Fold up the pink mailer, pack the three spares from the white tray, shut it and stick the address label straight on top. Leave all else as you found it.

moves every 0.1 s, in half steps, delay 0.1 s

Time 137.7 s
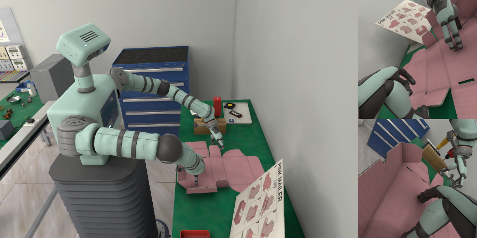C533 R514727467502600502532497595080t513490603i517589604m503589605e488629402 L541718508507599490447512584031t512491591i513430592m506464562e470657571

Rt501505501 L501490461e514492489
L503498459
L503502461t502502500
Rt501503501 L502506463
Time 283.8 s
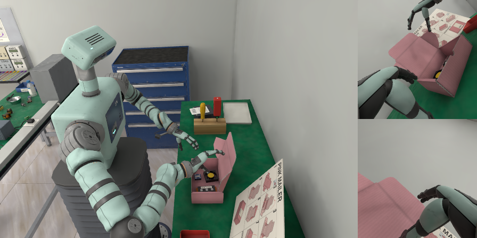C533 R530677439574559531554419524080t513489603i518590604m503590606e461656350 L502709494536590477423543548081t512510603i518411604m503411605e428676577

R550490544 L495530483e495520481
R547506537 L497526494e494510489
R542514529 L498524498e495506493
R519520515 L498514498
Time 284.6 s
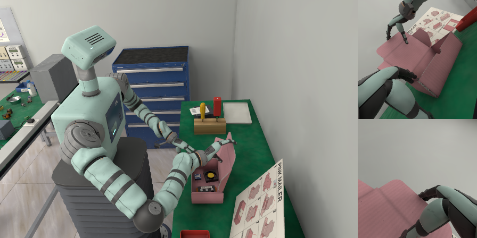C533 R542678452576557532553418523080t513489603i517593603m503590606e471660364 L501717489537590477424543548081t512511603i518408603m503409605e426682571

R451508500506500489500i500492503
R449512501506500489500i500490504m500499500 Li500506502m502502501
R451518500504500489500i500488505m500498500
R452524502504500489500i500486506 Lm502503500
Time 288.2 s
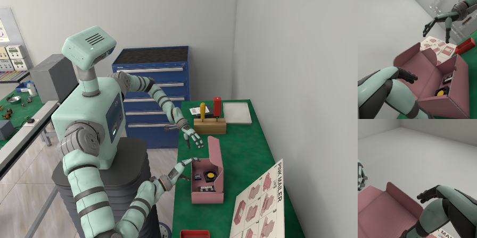C533 R507684434575547547539411525080t513489603i518587605m503588606e446658341 L511701491528583452447555565081t512510603i518412605m503410606e449656586

R538490473493450507500 L534464506485536495500
R539494479493448505500 L534466506485538495500
R541494481493448505500 L533466504485538495500
R541494481493446507500 L533466502487536496500
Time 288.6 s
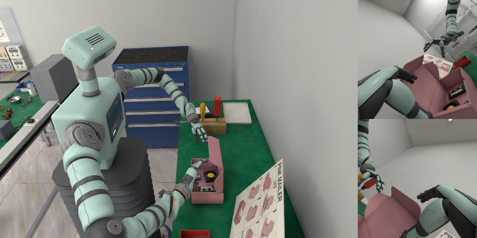C533 R515682427551552568529415544080t513489603i518588605m503590606e452639337 L519693491517575436469565569081t512510603i518411604m503410606e464641583

R540494483493446507500e575452546 L531468501487536494500
R538494485493446507500e575466556 L531468501485536495500
R536494486491446508500 L533466502485536495500
R536496486491446508500 L533466500485536495500
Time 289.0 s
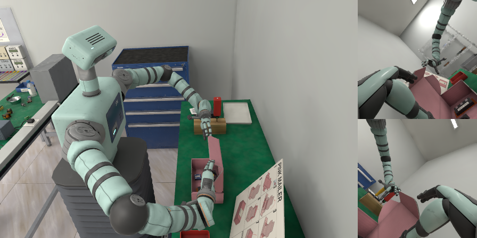C533 R523681423518558580513418556080t513489603i518588605m503590606e467629346 L526686492500568426491573567081t512510603i518411604m503410606e475638576

R529494491495458505500 L524472500487530496500
R512496498497478505500 L510484498
hold
hold
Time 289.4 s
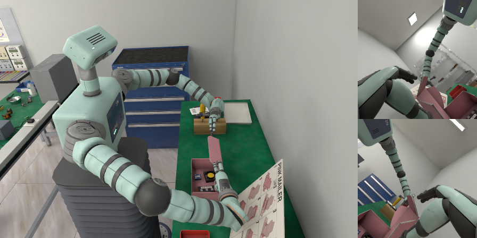C533 R529681421491562578498422562080t513489603i518588605m503590606e479630357 L531681492487561422506579561081t512510603i518411604m503410606e483639567

R494496501 L494496501500500500500
L498498500
hold
hold
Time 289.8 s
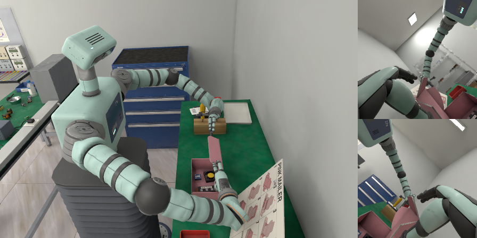C533 R528681421492562578498422562080t513489603i518588605m503590606e479630358 L531681492487561422506579561081t512510603i518411604m503410606e483639566

hold
R498498500 L498496498
L498498498
hold
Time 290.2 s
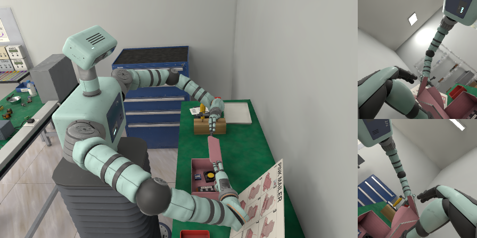C533 R529681421492562578498422562080t513489603i518588605m503590606e479630358 L531681491487561422506579561081t512510603i518411604m503410606e483639566

hold
hold
R507498519 L506498479
R515498540500500502500 L513498459500500502500
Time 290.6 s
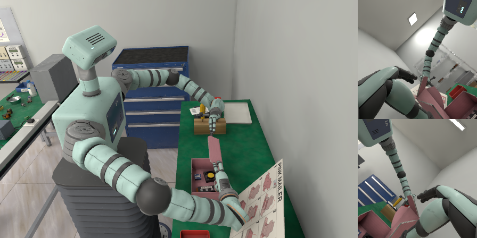C533 R530681422492562578498422562080t513489603i518588605m503590606e480631359 L532681489486561422506579561081t512510603i518411604m503410606e484640565

R505500540 L505498461
R489500532 L491500469
R482498525 L481498475
R481498521 L478498479
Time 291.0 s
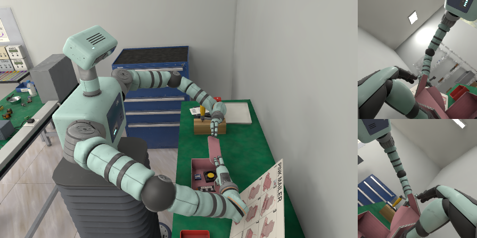C533 R530682429491562578499422562080t513489603i518588605m503590606e481632361 L532682483486561422505579561081t512510603i518411604m503410606e485641562

R483500519 L480500481t501500500
R485502521 L484502478
R490502522 L490504477
R492504524 L492504477
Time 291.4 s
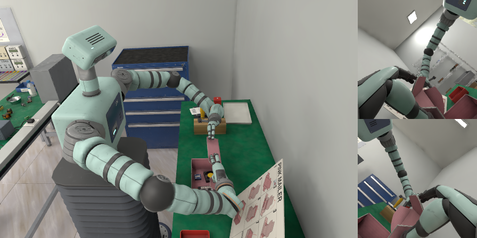C533 R527683434491562578499422562080t513488603i518588605m503590606e481631361 L528683478486562422505579562081t513512603i518411604m503410606e485641563

R490506522501500496500t500502501 L488506480499500496500t500498501
R485510517500500490500 L485510482498500488500
R477516510501500480500e497506496 L478514490499500480500
R470520505500500474500t499503501 L471520497500500474500t499497501
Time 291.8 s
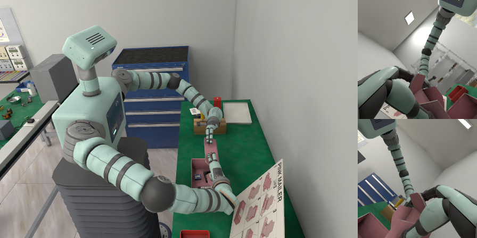C533 R525685438494562578495422562080t514488603i518588605m503590606e481633361 L526685474490562422510579561081t514512603i518411604m503410606e485643562

R468522502499500472500 L468524502499500472500t499497501
R467524500501498469500i500501500 L468524502499500472500t499497501
R469524499501498469500 L470524501499500470500t499497501
R470524501499500472500t499502501 L470524501499500470500
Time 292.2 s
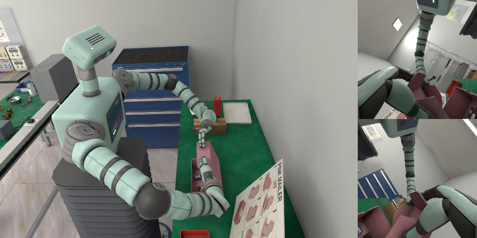C533 R519691438508563578477425563080t513489603i518590604m503590606e478634357 L520691475504562422526575561081t513511603i518410604m503410606e481647566

R470524501499500472500 L470524501499502472500
R469524499501500473500 L472524501500502474500
R476524500500500478500 L476524500501500480500
R482524501499498484500 L482524499499500484500t501498501i500501501
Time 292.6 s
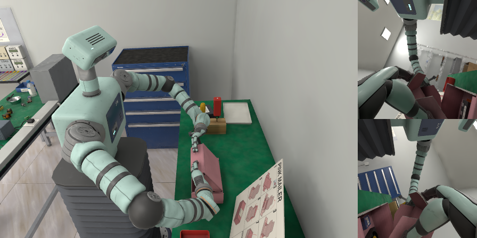C533 R513696438522560577463432563080t511489603i518590604m503590606e473638353 L514696475516560421542568560081t511510603i518410604m503410606e476651569

R484524501500498488500 L484524499500500486500t502498501
R486520500500502490500i500498501 L486524498500498490500i500502501
R490498500494512501500t502502501i500499501 L485514496507490495500
R495474497490522514500 L483504493514482500500t502498501
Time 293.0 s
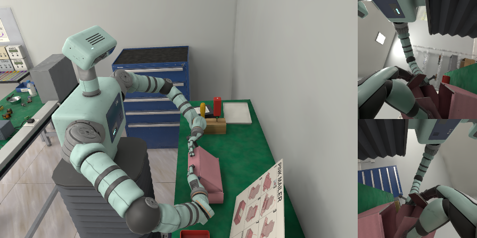C533 R510701438528559576458436565080t512490603i518589604m503590606e471642352 L512702475523558422547564561081t512510603i518411604m503410605e473654570

R505464495487524520500 L482498491517478503500
R516464497484518525500 L482498491517476503500m500501500
R524468500483512529500t500499500 L484498491517476503500
R531474501481508532500 L486498490517476503500i501500500m500502500
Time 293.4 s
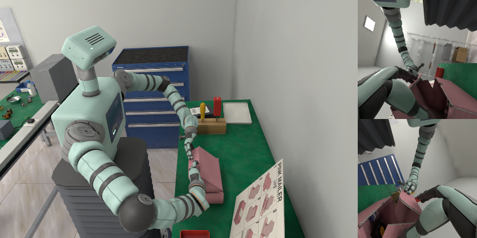C533 R513695437528571564480439576080t513491604i518587605m503590606e469634348 L508702474535568435534555576081t513509604i518411604m503409605e469652574

R523490502481504532500 L486500490517476503500t500501500
R511506502481504532500 L486500492515478504500t499502499i500499500m501502500
R503518504481504530500e536464543 L491498495511486502500
R499522504480502528500e534474543
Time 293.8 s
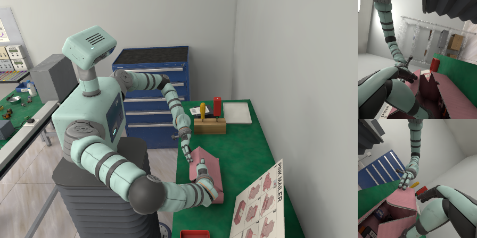C533 R516695437511584553497447585080t513490603i518587605m503590606e476624354 L506703472542575450519547586081t513510603i518411604m503409605e469651576

R498514502487500517500e519488525 Lm500502501
R498504500495500505500i501501500e508492513
Re503496506 Lm499503501
hold
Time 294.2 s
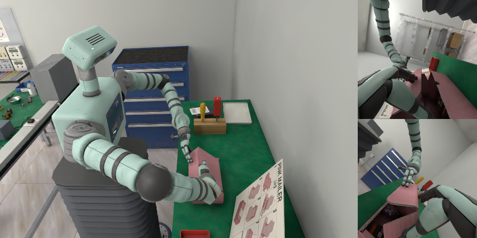C533 R516698437502588547503453588080t513490603i517590604m503590606e481620359 L506703472543576451518546587081t513511603i518412605m505410605e469650576

hold
R496504501 L497502496508502501500m499502501
R494510501 L497508496513506502500
R496508501 L500510500502504500500m499502501
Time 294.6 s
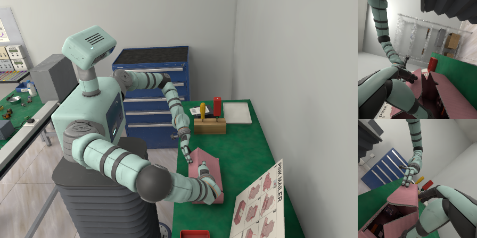C533 R516699437502588547503453588080t513490603i518590604m503590606e481621359 L505704472541578453520542588081t513511603i518412605m504411605e472647575

Ri501498501 L500510502488498500500m499502500
L500510502490494500500
R498498500 L500512502498494500500m498503500
R496500501i500497501 L502512498508494501500
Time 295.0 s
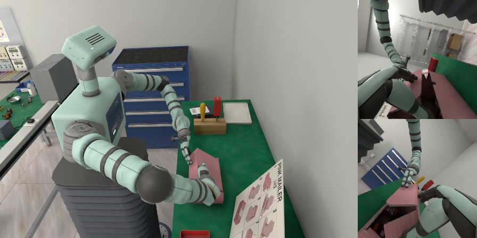C533 R516700437502588547503453588080t513490603i518590604m503590606e481621359 L505706472542575450519547586081t511510603i518412605m504408605e468653575

R496504499 L505510493517492503500
R496504499 L507510493519492505500t503501500m499505501
R496504499 L507510493519492505500t504501500
R494504499 L505510493519492503500t505502500
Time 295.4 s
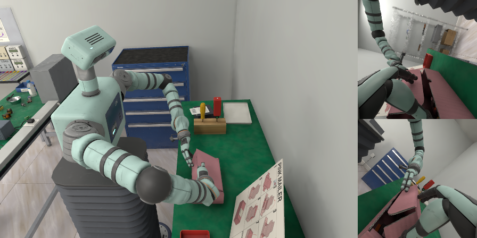C533 R515701437502588547503453588080t513490603i518589604m503590606e481622359 L506708471543582462514536592081t509509603i518412605m503411605e474647572

R492504499 L505510495517492503500t506502500
R492506499 L503510495515494504500t507502499
R494506499i501498501 L504508497513496504500m499502501
Lt508502499m499501501
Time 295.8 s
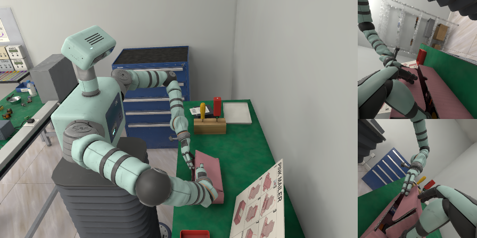C533 R513702437502588547503453588080t513490603i517589604m503590606e480623359 L506709471544586473510526596081t509510603i518412605m504412605e479643569

L502504500t509502500
hold
Lt509501500m498500500
Lt511501500m498499501
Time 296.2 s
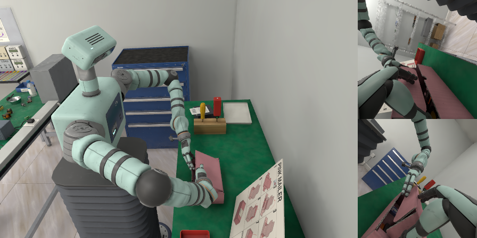C533 R513702437502588547503453588080t513490603i517589604m503590606e480623359 L507709471544586475510523597081t511510603i518412605m504412606e481641568

Lm498499500
Ri502498501 Lt512501500
Lm498498500
R498502500 L502506498504500501500t511502500m498498500
R496508499 L503510495511502502500t510502499
R491512497 L503512493514502502500m497498499
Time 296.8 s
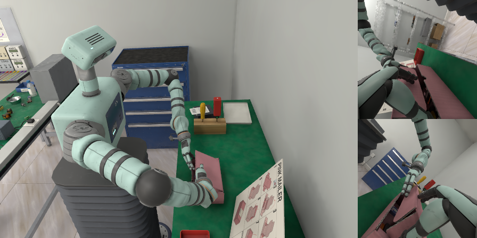C533 R513703437502588547503453588080t513490603i518589604m503590606e480624359 L507709470543587477511520597081t512511603i518412605m504411606e484638565

R489512498 L501512496515504504500
R492512499i501497501 L500512498515504504500t509500500
R492512501 L498510498513506502500
R492510501 L496510499512506500500t508499500
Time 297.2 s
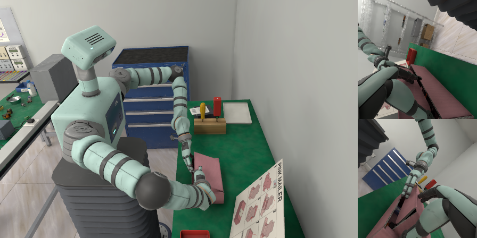C533 R512705437502588547503453588080t513490603i518590604m503590606e480626358 L507711470542590486514509599081t513512602i518412605m503411605e489632559

R492510501 L492506503511504502500t507498501
R492508501494498501500i501496502 L474484515503498506500t505497501
R492506501488498500500 L454462528495490507500t504497501
R490508502486500498500i501495502 L454462538488482512500t500498501m499500500
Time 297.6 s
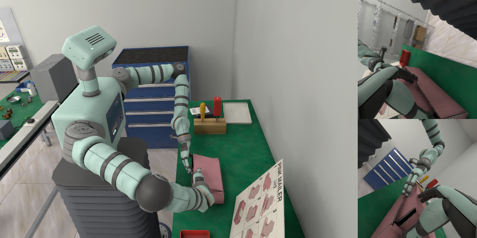C533 R511708437501589545503455589080t513490603i518590604m503590606e480626359 L503709472541591492516501599081t517511603i518412605m502409605e490625559

R490512502486500498500 L465474543485478519500t497501500m502501500
R492516499486500500500 L471480544483476521500t496501500
R491516497488500500500 L475484543483474519500
R494514499492500499500 L475484541485476519500
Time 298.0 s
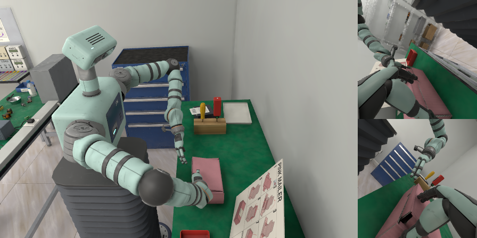C533 R509711437501593536503464593080t513490603i518588605m503590606e481625360 L496704480531594489501511599081t515510603i518412605m503410605e483626570

R496512501494498499500 L475484541485476519500
R496512499 L475484543485474521500
R496512499496500501500 L473486543485476521500
Ri500499501 L473486543485476519500
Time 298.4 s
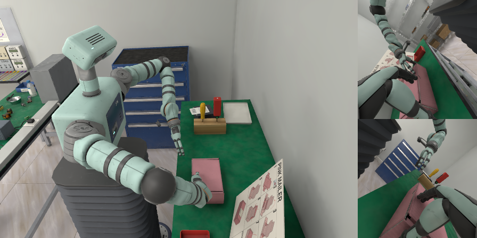C533 R509714436501595532503468595080t513490603i518588605m503590605e482625362 L491701489519597483480521596081t513510603i518412605m503410605e470626582

Rm501499500 L477486541485478517500
Ri499500500 L486490525492486512500
Ri500501500
Rm500499500
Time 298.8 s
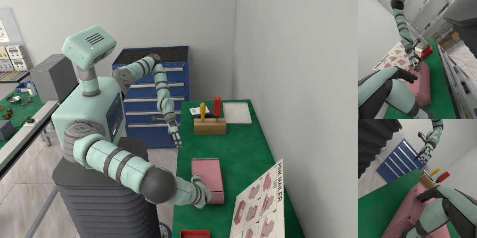C533 R508715437501595531503469595080t513490603i518587605m504590605e482626362 L486699497510597476463526589081t513510603i518412605m503410605e458625589

Ri500502500
Rm500498500 L498498498
Ri500502499
R498488500 L503494495495490495500t500495501i500506501m500506500
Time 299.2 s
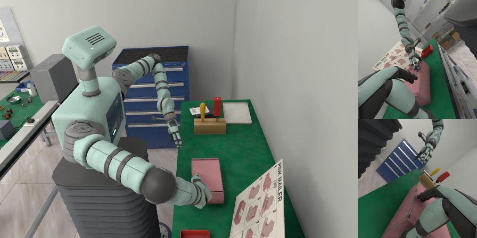C533 R508715436501595531503469595080t513490603i518588604m504591605e482626362 L486699497510597477462526589081t513510603i518412605m503410605e458625589

R498468500 L518490487491470483500t500490501i500512501m500512500e466562512
R498454500 L528486483490456475500t500489501i500511500m500513500
R496450499m500501500 L531482482487450474500t499488500m500513500
R495450495498502500500i500499500 L531482482485450474500t499489500i500507499m500512500
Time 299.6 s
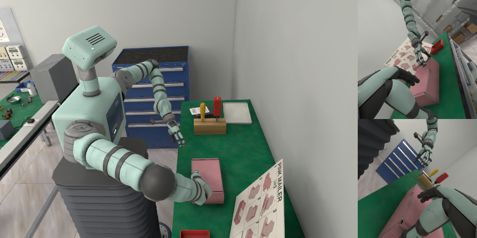C533 R509710437501595531503469595080t513490603i518590604m504589605e482621362 L490698495524594475449534579067t513501605i518424606m503420605e452635591

R492452489496506501500 L531484480485450472500t500489500i500511500m500512500
R488460480496510501500 L533484480487450472500t500488500i500512500m500512500e478618455
R482468469494512501500 L531484478487450472500t500489500i500511500m500507500e480620441
R479476463490516504500 L530484476487450472500t500492500i500506500m500505500e475622423
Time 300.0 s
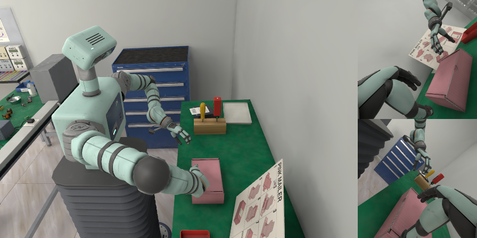C533 R507700434502596528508471596080t513490603i518589604m504590605e479612358 L499694491549584478433553552041t513488605i518434606m503435605e446658585

R479482461490518502500 L533484478487448474500t500497500i500504500m500503500e474616409
R479484459490518502500 L533484478489450473500m500501500e476602399
R477486459490518502500 L530484476489450473500t501492498i500506498m500503499e481588392
R477486459488518502500 L532484476487450474500t500496499i500503499m500501500e488574384
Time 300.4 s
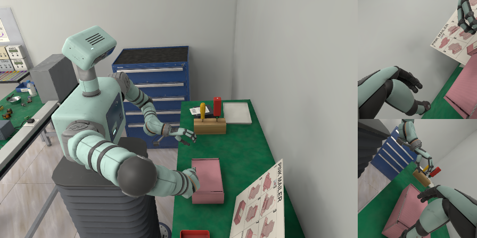C533 R503696425504598521521478595080t513490603i518589604m504590605e472605352 L507691487570571493431569520028t513482605i518441605m503440605e441682567

R479486461489518504500 L534484476487450474500t500501500i500499500e494560381
R483490471492514503500 L525488481490462479500t500503501e500538407
L510492490496482489500
R496496501
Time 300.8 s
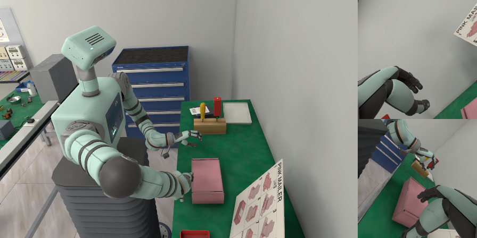C533 R498694417505599514534486593080t513490603i518589604m504590605e465601347 L514688483580559514442581491025t513479604i518442605m503441605e439695544

R499496504
hold
hold
hold
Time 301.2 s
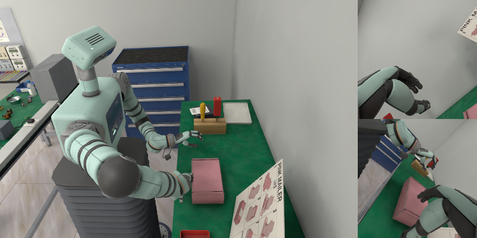C533 R498694417504599513534486593080t513490603i518589604m504590605e465600347 L515688483581557515444582490026t513480605i518442605m503441605e439695543

B499505500
B497513500
B495522501
B492531501
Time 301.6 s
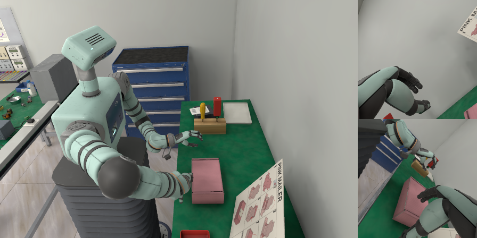C533 R498694418504599514534485593080t513490603i518589604m504590605e464600349 L514687484581557515444582490026t513480605i518442605m503441605e438695546

B490540501
B489547501
B488553501
B486558501
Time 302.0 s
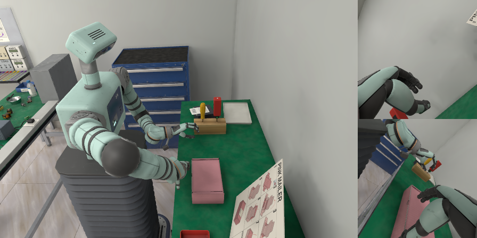C533 R495694437504599513533486593080t513490603i518589604m504590605e462600367 L511687503581557515444582489026t513480605i518442605m503441605e435695563

B485563502
B485565502
B485566501
B484566501
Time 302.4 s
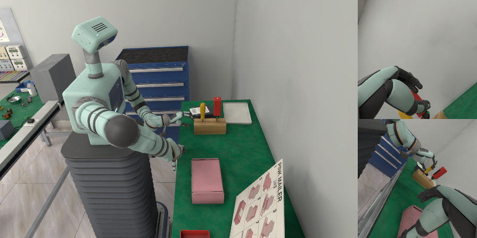C533 R490694464504599513533486593080t513490603i518589604m504590605e457600394 L506687530580557516444582489026t513480605i518442605m503441605e430695590

B484564502
B485562502
B487558501
B488552501
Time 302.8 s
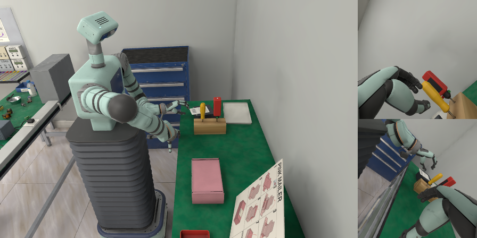C533 R484694494504599513533486594080t513490603i518589604m504590605e452600423 L500687560580557516444582489026t513480605i518442605m503441605e424695619

B489545501
B491538501
B493530501
B495520501
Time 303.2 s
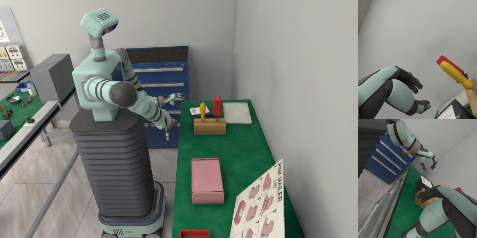C533 R480694517504599513532486594080t513490603i518589604m504590605e448600447 L496688583580557516444582488026t513480605i518442605m503441605e419695642

B497511500
hold
hold
hold
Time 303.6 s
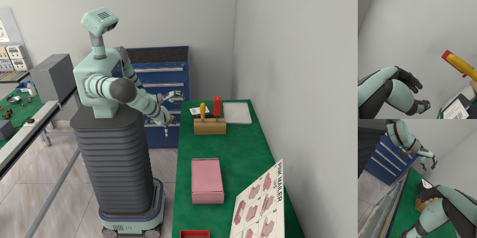C533 R479694520504599513532486594080t513490603i518589604m504590605e447600450 L495687587580557516444582489026t513480605i518442605m503441605e418695645

hold
hold
hold
hold
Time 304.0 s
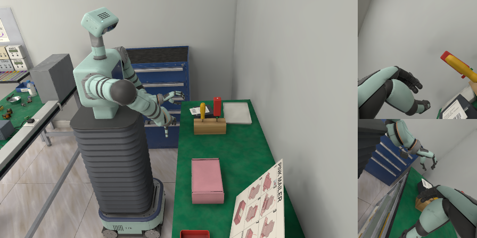C533 R480694520504599513532486594080t513490603i518589604m504590605e447600449 L495687586580557516444582489026t513480605i518442605m503441605e418695645

hold
hold
L514538508
L529580517
